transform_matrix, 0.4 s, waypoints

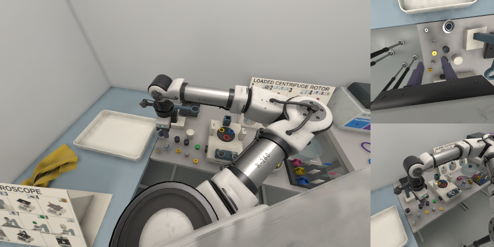R 591 -50 988, 4 2 -100, 92 -40 3, 44. Base. Head -17 50. Camera 243 -23 1448, 61 -19 -77, -30 -95 0
matrix: 0.399 0.916 0.035 0.591 0.916 -0.400 0.016 -0.050 0.028 0.026 -0.999 0.988; gripper: 0.044
base: 0.000 0.000 0.000
head: -0.302 0.880

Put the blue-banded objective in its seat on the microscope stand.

matrix: 0.359 0.934 0.001 0.617 0.933 -0.359 0.006 -0.032 0.006 -0.001 -1.000 0.850
head: -0.300 0.880
